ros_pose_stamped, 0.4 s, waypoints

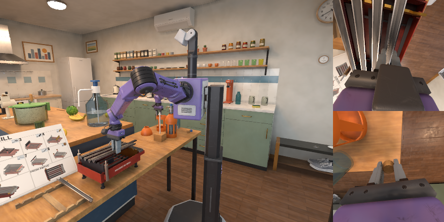R 521 -562 108, 0 0 -100, 99 -14 0, 30. L 391 389 137, 0 4 -100, -97 24 1, 17. Base. Camera -172 1138 540, 33 -92 -20, -94 -33 -1
right_pose: {position: {x: 0.5208, y: -0.5623, z: 0.1083}, orientation: {x: -0.754, y: -0.657, z: 0.001, w: 0.002}}
right_gripper: {position: 0.0301}
left_pose: {position: {x: 0.3909, y: 0.3892, z: 0.1371}, orientation: {x: -0.618, y: 0.786, z: 0.013, w: 0.013}}
left_gripper: {position: 0.0174}
base: {forward: 0.0000, left: 0.0000, turn_left: 0.000}

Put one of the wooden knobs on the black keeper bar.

right_pose: {position: {x: 0.5207, y: -0.5622, z: 0.1084}, orientation: {x: -0.754, y: -0.657, z: 0.001, w: 0.002}}
right_gripper: {position: 0.0202}
left_pose: {position: {x: 0.3913, y: 0.3894, z: 0.1238}, orientation: {x: -0.618, y: 0.786, z: 0.012, w: 0.014}}
left_gripper: {position: 0.0004}
